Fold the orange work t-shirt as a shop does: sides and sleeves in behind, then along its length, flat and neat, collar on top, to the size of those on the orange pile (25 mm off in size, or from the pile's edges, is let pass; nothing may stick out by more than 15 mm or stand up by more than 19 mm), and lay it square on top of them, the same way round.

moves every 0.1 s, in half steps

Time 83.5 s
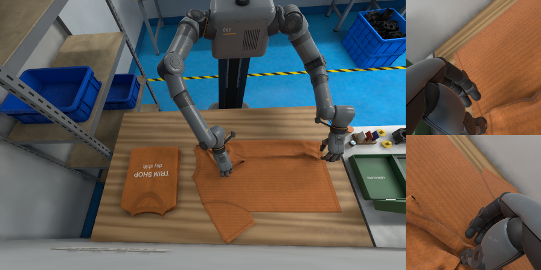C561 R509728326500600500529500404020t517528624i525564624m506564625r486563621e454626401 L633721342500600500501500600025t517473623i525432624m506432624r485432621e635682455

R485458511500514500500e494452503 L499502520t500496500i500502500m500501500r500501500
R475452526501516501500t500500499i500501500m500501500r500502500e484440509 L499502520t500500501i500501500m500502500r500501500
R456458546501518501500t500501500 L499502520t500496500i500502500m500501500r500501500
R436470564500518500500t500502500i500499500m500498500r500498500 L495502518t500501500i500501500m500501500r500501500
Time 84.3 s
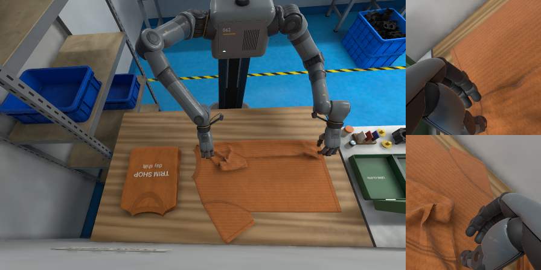C561 R487716348500600499503499400021t517529623i525566624m506566625r486565621e436608413 L632723350500600500502500600022t517472623i525434624m506433624r486434621e635683463

R461512555501510501500t500501500i500500501m500499500 L501502513500500500500t500496499i500502500m500501500
R476514539t499497500i500500501 L501500510t500499500i500501500m500501500
R486510521t499495501 Lt500495499i500503500
R495504507m500501500 Lt501490497i500506498m500503499
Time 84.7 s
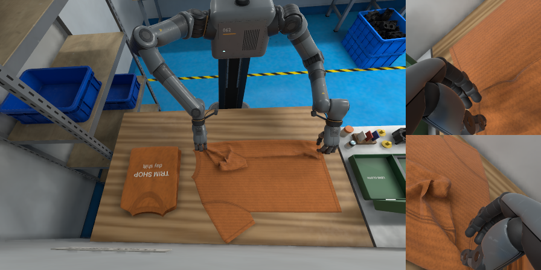C561 R481719357500600499499499400019t517530623i525565625m506564625r486565621e430608418 L632723352501600500502500600018t517470623i525435624m506434624r486434621e636683465

L500502500t500502500i500499500m500501500
Li500498501
Lt499507502
hold
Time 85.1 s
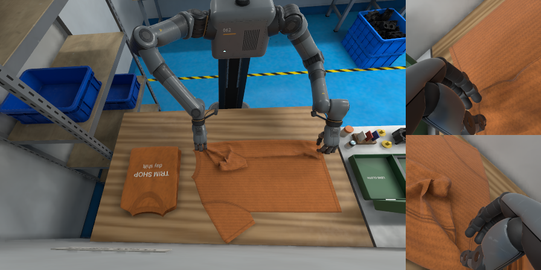C561 R481719357500600500499500400020t517529624i525565625m506565624r486566621e430608418 L632723352501600500502500600019t517471623i525435625m506435624r486434621e636683465

R507502499 L497500497i500499500m500499501
R519504497501500499500 L496502490m500499500
R527510494 L494506484
R531514493 L491512481
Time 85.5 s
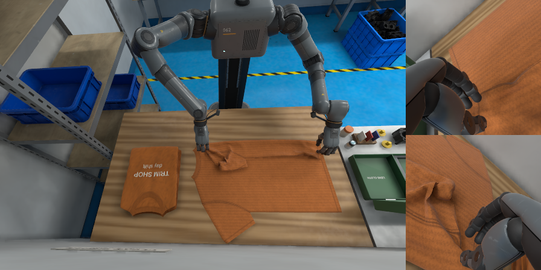C561 R484720356500600500499500400020t517529624i525565625m506565624r486566621e432609416 L631724350500600500502500600021t517472623i525434625m506435624r486434621e635684463

R533520492 L489514483
R530522491 L492514486
R526526495e524520478 L495516491
R519528497e525518480 L497518494
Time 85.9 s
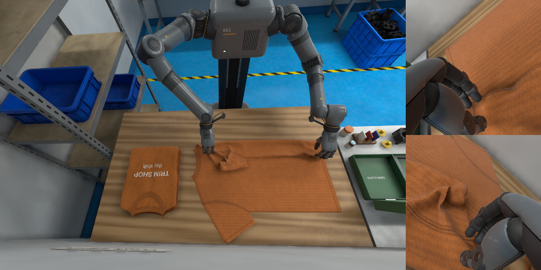C561 R491725355500600501499501400020t517529624i525565625m506565624r486566621e437613411 L629727347500600500502500600021t517472623i525434625m506434624r486434621e633684460

R514528498e519518485 L497518497
R509528498e512522489 L499518499
R506520497 L500512500
hold
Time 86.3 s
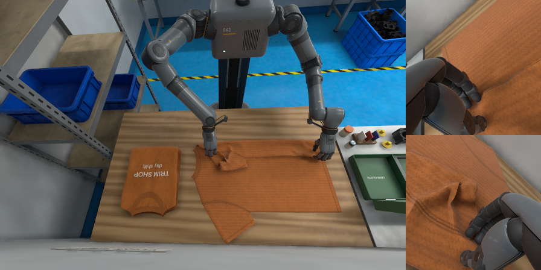C561 R493730354500600501499501400020t517529624i525565625m506565624r486566621e440617408 L629731346500600500502500600021t517472623i525434625m506434624r486434621e632685460

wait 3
R500500500
hold
L500500500
hold
L500502500
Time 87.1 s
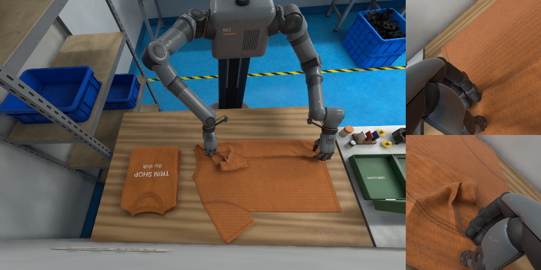C561 R493731354500600500499500400020t517529624i525565625m506565624r486565621e440618408 L629731346500600500502500600021t517472623i525434625m506434624r486434621e632685460

R500502500
hold
hold
R497500503 L501502501
R494502505 L503502506
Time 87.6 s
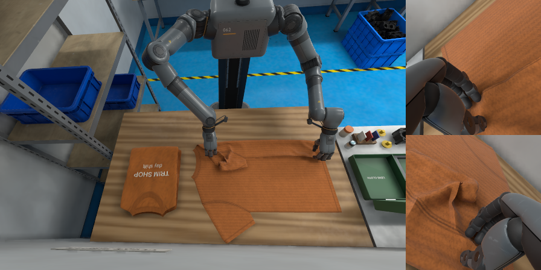C561 R493731354500600500499500400020t517529624i525565625m506565624r486565621e440618408 L629731346500600500502500600021t517472623i525434625m506434624r486434621e632685460

R491502508 L504502510
R491500508 L504500510
R491500508 L504500510
R491502508 L504500510
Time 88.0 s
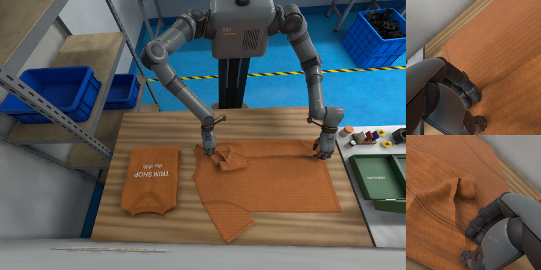C561 R491731356500600500499500400020t517529624i525565625m506565624r486565621e439618409 L630732348501600500502500600021t517472623i525434625m506434624r486434621e633685462

R493502510 L504502510501498501500
R493500510 L504502510
R491500508 L504502510500500500500
R491502508 L504500510i500501500
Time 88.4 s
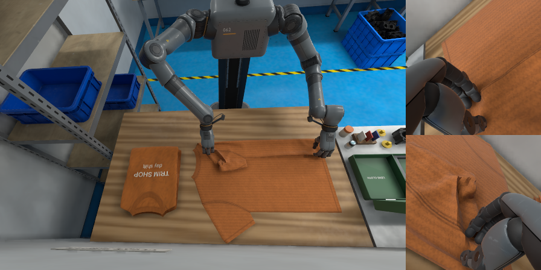C561 R489731358500600500499500400020t517529624i525565625m506565624r486566621e437617410 L631732350500600500501500600021t517472623i525434625m506434624r486434621e633685464

R491502508 L502500511
R491502508 L504502510
R490502509i500500499 L504502510
R490500509 L504502510
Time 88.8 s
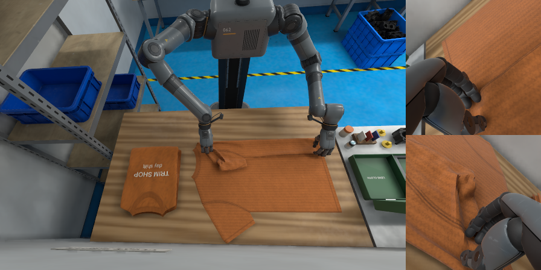C561 R488732359500600500499500400020t517529623i525565625m506565624r486566621e435617411 L631732352500600500501500600020t517471623i525435625m506434624r486434621e633685466

R493500507t500499500 L504502507m500501500
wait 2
Li500500499
hold
Lm500500501
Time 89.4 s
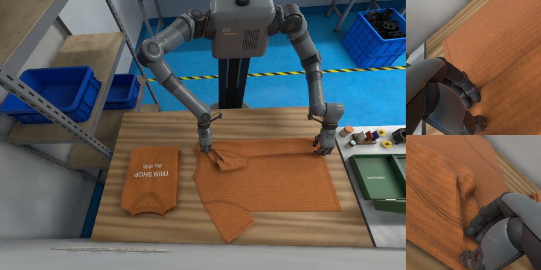C561 R486732360500600500499500400020t517529623i525565624m506565624r486566621e434617412 L632732353500600500501500600020t517471623i525435624m506435624r486434621e634685467

hold
R500494500t499498500m500501500r500501500 L500494500t500502500
R501480499i500501500 L500480500t500502501
R502472496 L501472499i500499501m500499500r500499500
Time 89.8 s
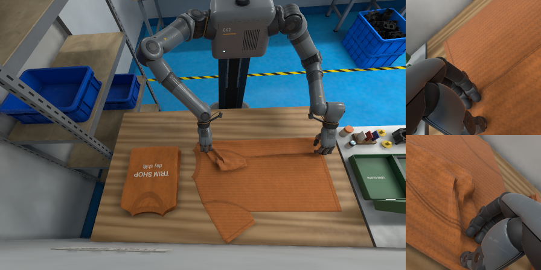C561 R487729360500600500499500400023t516527623i525566624m506566624r486566621e434616412 L632729353500600500501500600022t517473624i525435624m506435625r486434621e634685467

R502468493t501500500 L502468496
R506472489500502500500t501500500m500501500r500501500 L500468489500498500500t500501499i500498500m500498499r500498500
R511476482 L501470480500496500500t500501499i500499500
R514480474500504500500t500499500i500502500m500502500r500502500 L501472469500494500500t500502500i500498500m500497500r500497500
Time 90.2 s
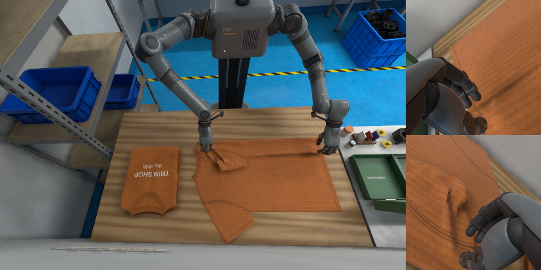C561 R488724358500600500498500400023t517527624i525566624m506567624r486567621e434612413 L632724351500600500499500600024t517474624i525433625m506433624r486433621e635683465

R520482465500506500500 L502472460500492500500t500502500i500498500
R523484460499506501500t500497500i500503500m500503500r500502500 L502478458500492500500t500502500i500497500m500497500r500498500
R526486457499508501500t500498500m500502500 L502484455500492500500i500498500
R526490454500508500500t500497500i500502500m500502500r500502500 L502490455500492500500t500502500r500498500
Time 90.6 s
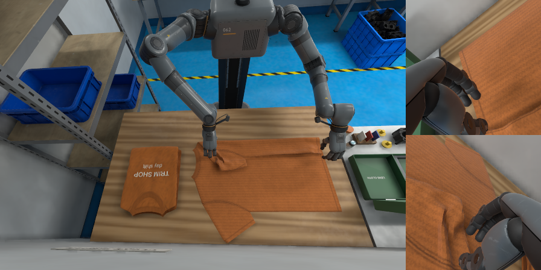C561 R494720348500600500492500400029t517524624i526569624m506569624r485569621e440612409 L633718341500600500493500600030t517476624i526430625m506430624r485430621e634682455

R525496456500508500500 L502492455500494500500i500499500
R522500458500506500500t500498500i500502500m500502500r500502500 L502496455500494500500i500499500m500499500
R520500460499506499500 L502496455499494499500
R517500463499506499500t500499500m500502500r500502500 L500496456499496499500t500501500i500499500m500499500r500499500
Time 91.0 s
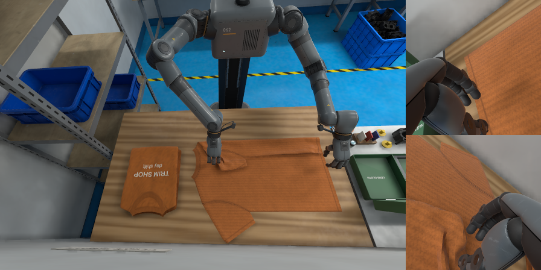C561 R498720340500600500488500401032t517523623i526571624m506571625r485571621e446614405 L633718332500600500488500599032t517477624i526429625m506429624r485429621e631681445

R517502463500506500500t500499500m500501500 L500496459500496500500
R516504464500506500500t500498500i500501500m500501500 L500498459500496500500
R514506468500506500500 L502500460499496499500
R513506472i500501500m500501500r500501500 L501498466499496499500
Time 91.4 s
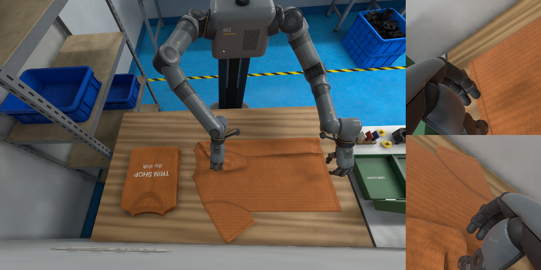C561 R501721332500600501483501401035t517521623i526572624m506572625r485573621e452618402 L634717323500600501485499599033t516478624i526428625m506428625r485428621e628678436

R510506475497504500500 L500498470
R506504483 L500498479
R505502493
R500500497500500500500
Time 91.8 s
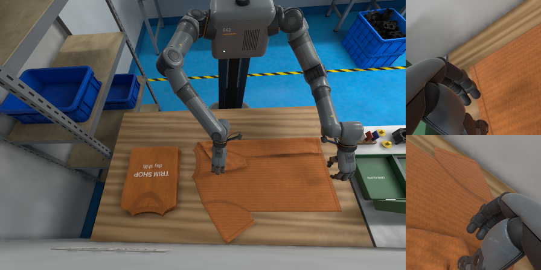C561 R503722328500600500481500402036t517521623i526573624m506573625r485573621e455620401 L634717318500600500484500599033t516478624i526428625m506428625r485428621e626676431

L500498500
hold
L500500500
hold
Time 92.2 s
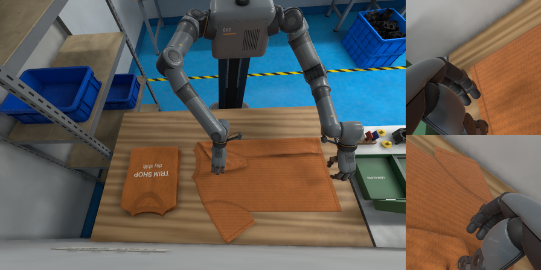C561 R503722328500600500481500402036t517521623i526573624m506573625r485573621e455621401 L634717318500600500484500599033t516478624i526428625m506428625r485428621e626676431

hold
L500500500
L500502500
hold
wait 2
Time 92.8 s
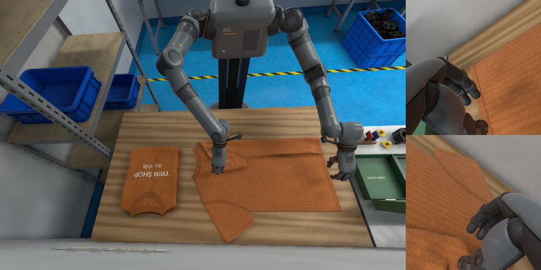C561 R503722328500600500481500402036t517521623i526573624m506573625r485573621e455621401 L634717318500600500484500599033t516478624i526428625m506428625r485428621e626676431

R507504496500496500500
R513510493500494500500
R516516491500492500500
R516520491500492500500
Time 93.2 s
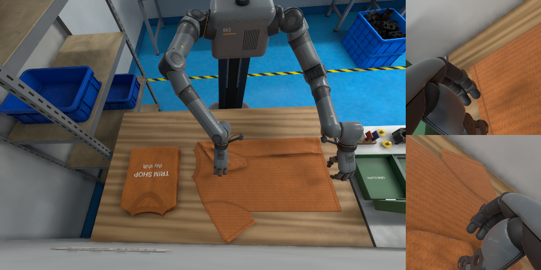C561 R505724326500600500486500401036t517521623i526573624m506573625r485573621e457623400 L634717318500600500484500599033t516478624i526428625m506428625r485428621e626676431

R510524496500494500500
R504526499500494500500
R501526499
R500524500500498500500t500503500i500499500m500497500r500497500
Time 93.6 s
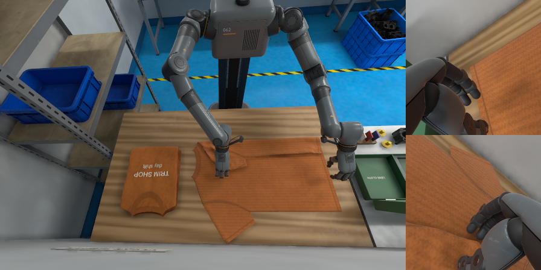C561 R507730326500600500490500401036t517521623i526573624m506573625r485573621e459627400 L634717318500600500484500599033t516478624i526428625m506428625r485428621e626676431

R500514503499498499500t500504500m500499500r501494500
R500504506t501513497i500494499m500497499
R498500507t500503500i500497500m500496500
R500498508t500502500i500497500m500495500r500496500
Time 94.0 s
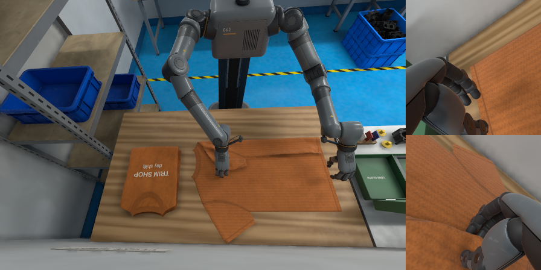C561 R507731327500600500490500400024t517529622i525568624m506570624r486568621e459628400 L634717318500600500484500599033t516478624i526428625m506428625r485428621e626676431

R500498506i500498501
R500500506t500502501i500497501m500495500r500495500
R501500507i500496500m500495500r500496500
R501500507t500503500i499495500m500495500r501494500
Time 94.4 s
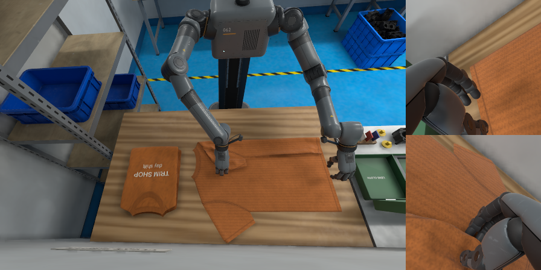C561 R507731329500600500490500400019t517529624i525565625m506563624r486562621e458627400 L634717318500600500484500599033t516478624i526428625m506428625r485428621e626676431

R501500507t500505500i499494500m500495500
R501500507m500495500r500494500
R501500507t500504500i499494500m500495500r501494500
R500500506t500505500i499494500m500495500r501494499
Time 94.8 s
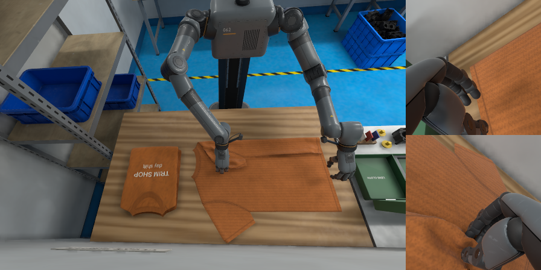C561 R507731330500600500490500400009t517533624i525560625m506558625r487556622e458627400 L634717318500600500484500599033t516478624i526428625m506428625r485428621e626676431

Rt500505500i499494500m500495500r501494499
Rt500505500i499493500m500495500r501494500
Rt500506500i499493499m500495500
Rt500507499i499493498m500494499
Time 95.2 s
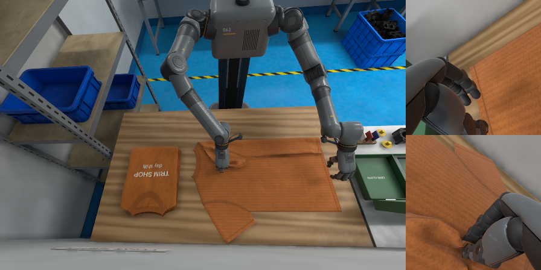C561 R507731330500600500490500400000t517536625i524553626m506553625r487548621e458626400 L634717318500600500484500599033t516478624i526428625m506428625r485428621e626676431

Rt500506498m500498499
Rt502524491i499486494m500493496
Rt505539482i498478490m500489494
Rt507546475i498474486m500486493
Ri498474486
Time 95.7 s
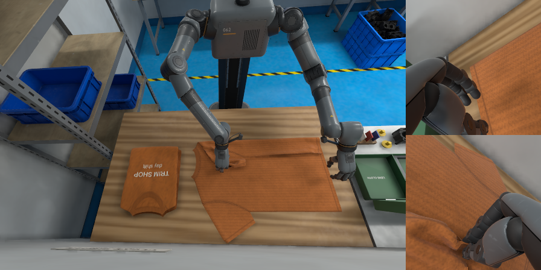C561 R507731330500600500490500400000t516537624i524550625m506552625r487548621e458626400 L634717318500600500484500599033t516478624i526428625m506428625r485428621e626676431

hold
hold
R500502500
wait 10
R500496503496500501500
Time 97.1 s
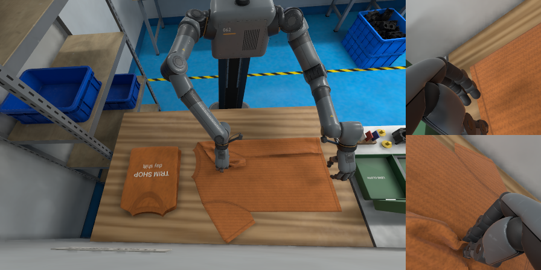C561 R507731330500600499490499400000t516538624i524551625m506552626r487548621e458627400 L634717318500600500484500599033t516478624i526428625m506428625r485428621e626676431

R500492506489502502500e506484497
R500488506484502504500
R501484504483502502500
R498484504480502502500
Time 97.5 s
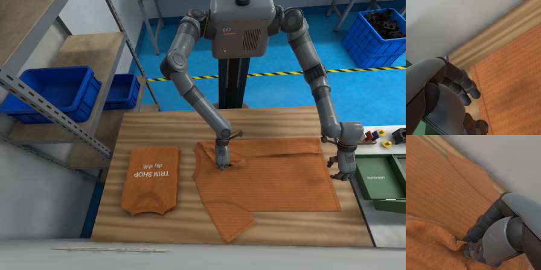C561 R507728331498599487489487401000t516538624i524551625m506552626r487548621e458623400 L634717318500600500484500599033t516478624i526428625m506428625r485428621e626676431

R498486507476502503500
R498486507473502503500
R498486507473502503500
R500486508473502503500
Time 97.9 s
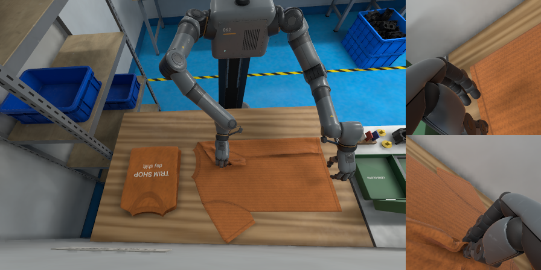C561 R506725332496595468488468406000t515538624i524551625m506552626r487548621e457623400 L634717318500600500484500599033t516478624i526428625m506428625r485428621e626676431

R500488508471502504500 L499500499
R502490509471502504500e527504491 L500500500
R502492509473502503500e566480486
R501492507474502505500e584476485
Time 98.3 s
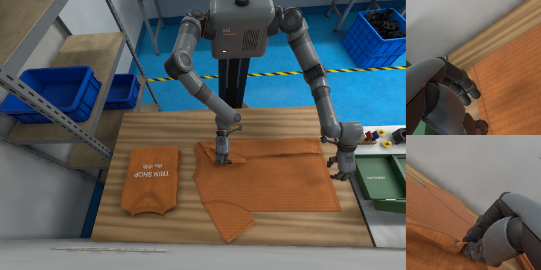C561 R506722333493586449488448415000t515538624i524551625m506552626r487548621e464622399 L634717318500600500484500599033t516478624i526428625m506428625r485428621e626677431

R500492506476504503500m500485491e574486492
R498494504479504503500e561500496
R498496504481502503500e550506498
hold
